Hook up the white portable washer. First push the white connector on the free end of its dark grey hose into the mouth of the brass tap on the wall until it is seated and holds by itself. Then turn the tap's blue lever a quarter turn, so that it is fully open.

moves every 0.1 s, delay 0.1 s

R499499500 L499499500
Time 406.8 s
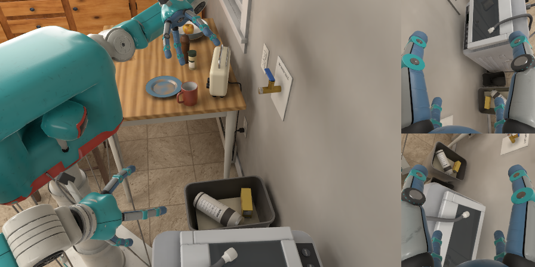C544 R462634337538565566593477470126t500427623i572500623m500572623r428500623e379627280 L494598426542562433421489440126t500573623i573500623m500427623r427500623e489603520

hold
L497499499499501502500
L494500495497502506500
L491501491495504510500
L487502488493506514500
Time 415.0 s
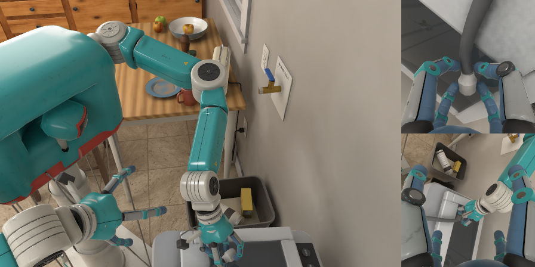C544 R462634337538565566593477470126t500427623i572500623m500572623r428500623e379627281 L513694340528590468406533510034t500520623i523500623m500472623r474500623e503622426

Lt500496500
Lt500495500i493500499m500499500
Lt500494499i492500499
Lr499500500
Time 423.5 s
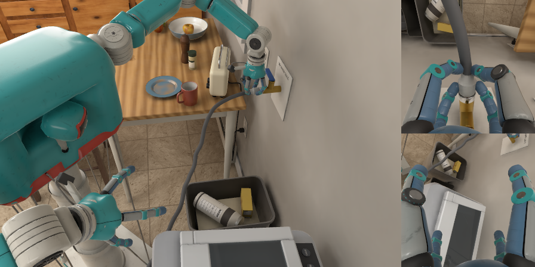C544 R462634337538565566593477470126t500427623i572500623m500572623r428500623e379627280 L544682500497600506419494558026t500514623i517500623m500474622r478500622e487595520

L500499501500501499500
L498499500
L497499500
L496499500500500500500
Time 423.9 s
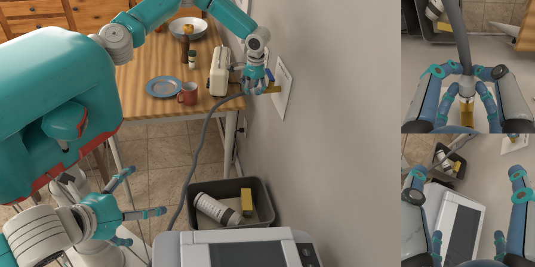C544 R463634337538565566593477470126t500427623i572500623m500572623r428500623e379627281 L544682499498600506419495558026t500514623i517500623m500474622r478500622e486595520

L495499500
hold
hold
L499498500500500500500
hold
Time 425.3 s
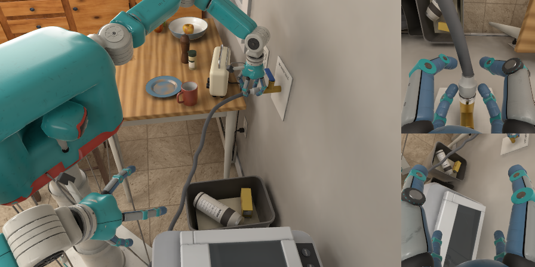C544 R463634337538565566593477470126t500427623i572500623m500572623r428500623e379627281 L543682499498600505418495557047t500530623i529500623m500469623r470500622e486595521

Lt500500499i501500500m500499500r499500500
Lt500499500
L500499500t500499500
Li499500500m500501500r501500500
hold
L499494501
L498484500
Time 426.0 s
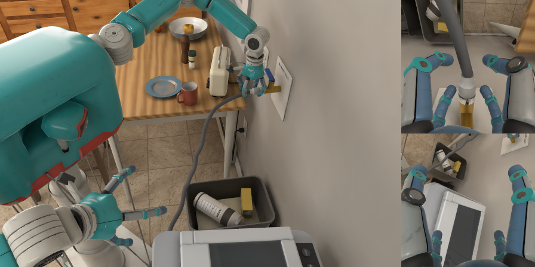C544 R463634337538565566593477470126t500427623i572500623m500572623r428500623e379627281 L543683499497600505418495558056t500535623i535500623m500465623r465500623e486595521

L497476501500500498500
L499473505500500496500
L503475512500501492500
L508482520500501487500
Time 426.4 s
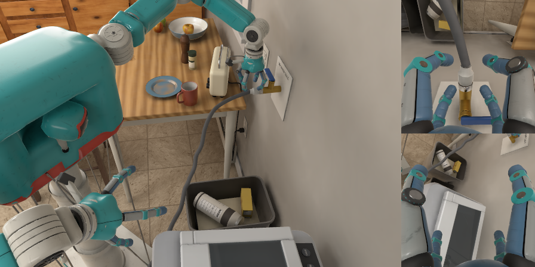C544 R462634337538565566593477470126t500427623i572500623m500572623r428500623e379627281 L543674500500600505418497558056t500535623i535500623m500465623r465500623e482592523

L512489527501501483500
L514494531501501482500
L514496531501501482500
L514496529501501482500
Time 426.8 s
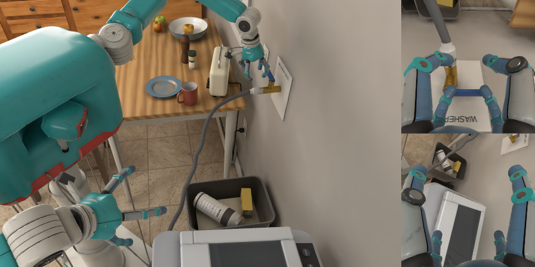C544 R462634337538565566593477470126t500427623i572500623m500572623r428500623e379627281 L548669510523597506421515559056t500535623i535500623m500465623r465500623e473589528

L514498526500501484500
L514501519500501488500
L512505512500500493500
L510509505
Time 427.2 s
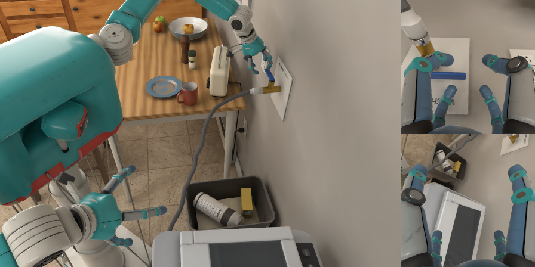C544 R462634337538565566593477470126t500427623i572500623m500572623r428500623e379627280 L555669521544590506427532561056t500535623i535500623m500465623r465500623e469587530

L506511502
L503511501
L500509501
hold
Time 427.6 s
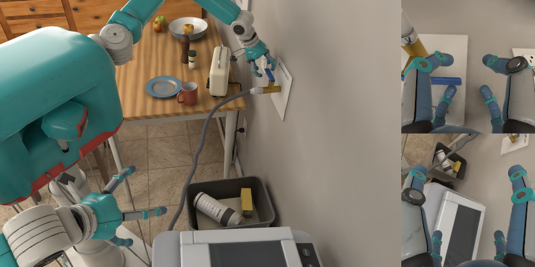C544 R463634337538565566593477470126t500427623i572500623m500572623r428500623e379627280 L558674522546589506428533561056t500535623i535500623m500465623r465500623e472589528

L499500500
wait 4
L500499500
hold
L500499500
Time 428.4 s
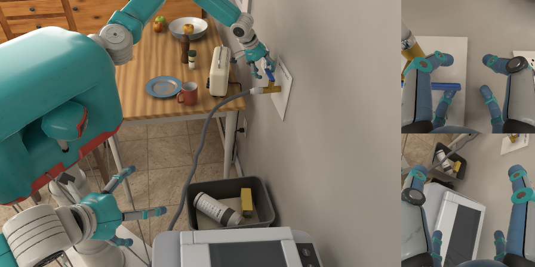C544 R462634337538565566593477470126t500427623i572500623m500572623r428500623e379627281 L558675522546589506428533561056t500535623i535500623m500465623r465500623e473589528

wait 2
L492498499501496500500
L484498498501493499500
L480498496501491499500
L480498494500490500500
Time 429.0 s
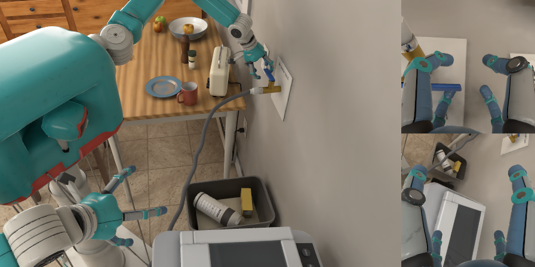C544 R463634337538565566593477470126t500427623i572500623m500572623r428500623e379627281 L557675522546588508426533558057t500535623i535500623m500464624r465500623e471588529

L481498492500489500500e491499504
L482498491500489500500m500502499
L484499489499490500500m500503499
L485499487499490501500
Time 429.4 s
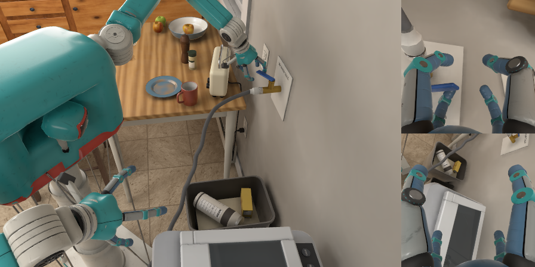C544 R463634337538565566593477470126t500427623i572500623m500572623r428500623e379628280 L548675519545588517417533545058t500535623i535500623m500464624r465500623e468587530

L486499485500490501500
L487499484500490500500m500504499
L489499484500491500500
L492499484500491500500m500504499
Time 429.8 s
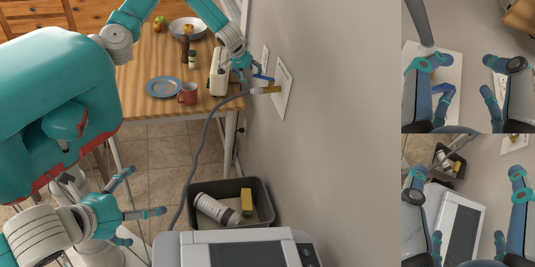C544 R463634337538565566593477470126t500427623i572500623m500572623r428500623e379627280 L543675514542588523412533533058t500535623i535500623m500464623r465500623e468587530

L494499485500493501500
L496499488500495501500
L497499490500495500500m500503500
L498499491500496500500m500503500
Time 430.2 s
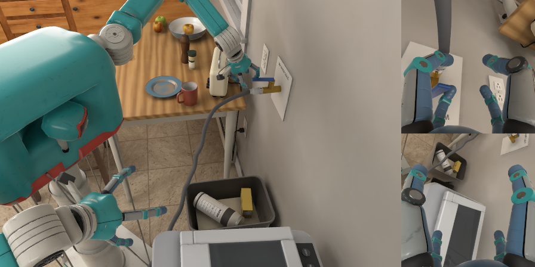C544 R463634337538565566593477470126t500427623i572500623m500572623r428500623e379627280 L540675507538588528408533521056t500535623i535500623m500465623r465500623e471588529

L498499494
hold
L499499499500500500500m500502500
hold
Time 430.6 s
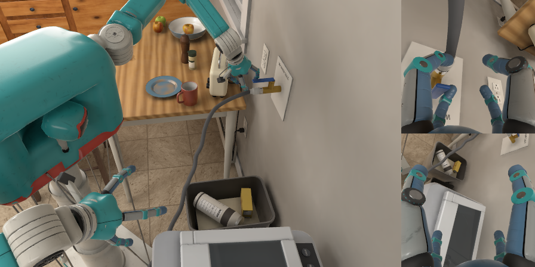C544 R463634337538565566593477470126t500427623i572500623m500572623r428500623e379627280 L539675505537588530407533517055t500535623i535500623m500466623r465500623e472589528

hold
L498494505499501500500t500504500i504500500m500497500r496500500
L495487510t500513500i513500500m500487500r487500500
L489479511t500518500i517500500m500480500r482500500
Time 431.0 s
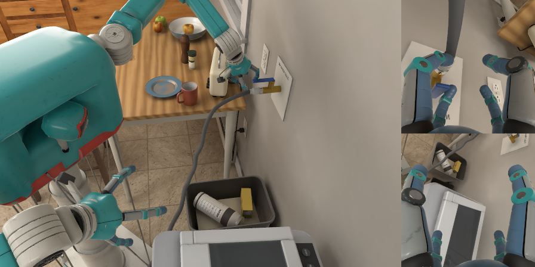C544 R463634337538565566593477470126t500427623i572500623m500572623r428500623e379627280 L539674506537588529407533517056t500535623i535500623m500466623r465500623e472588528

L484475508t500514500m500484500
L476475504
L470479501i504500500e469494509
L468485500
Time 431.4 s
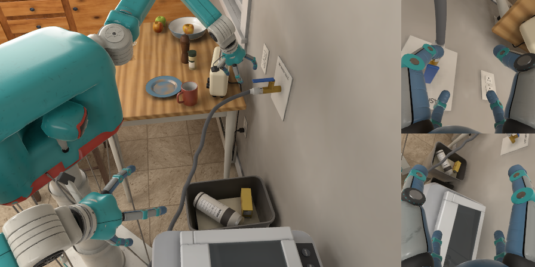C544 R463634337538565566593477470126t500427623i572500623m500572623r428500623e379627280 L533665509537588529407533517090t500552623i551500623m500448623r448500623e461584532

L470490500500500501500
L478494499
L485496499
hold
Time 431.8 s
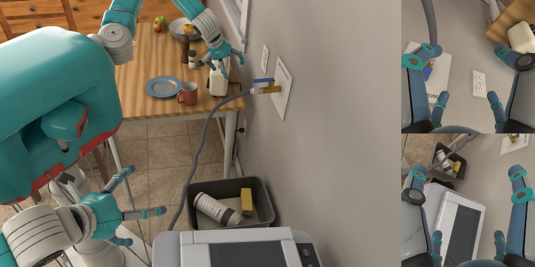C544 R462634337538565566593477470126t500427623i572500623m500572623r428500623e379627281 L521660508537588529407533517092t500553623i553500623m500448623r447500623e450582534

L497498500
hold
hold
hold
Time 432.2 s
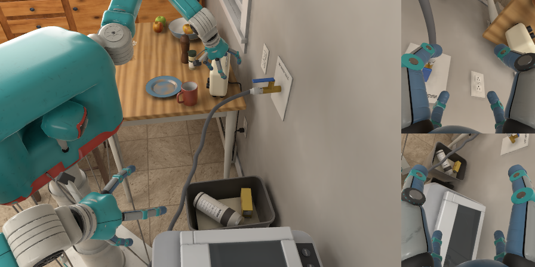C544 R462634337538565566593477470126t500427623i572500623m500572623r428500623e379627281 L519660508537589529407533517092t500553623i553500623m500448623r447500623e448582534

hold
hold
hold
hold
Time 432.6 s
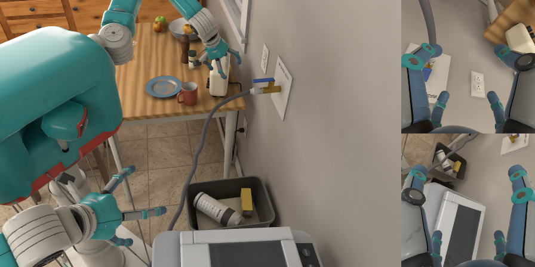C544 R462634337538565566593477470126t500427623i572500623m500572623r428500623e379627281 L519660508537589529407533517092t500553623i553500623m500448623r447500623e448582534

hold
hold
hold
hold
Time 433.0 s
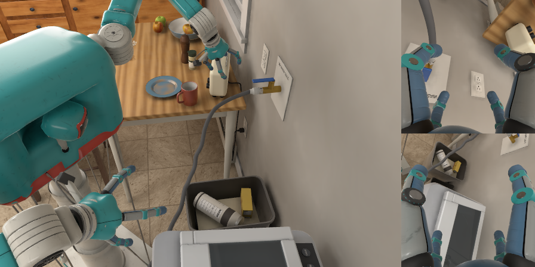C544 R462634337538565566593477470126t500427623i572500623m500572623r428500623e379627281 L519660508537589529407533517092t500553623i553500623m500448623r447500623e448582534

done
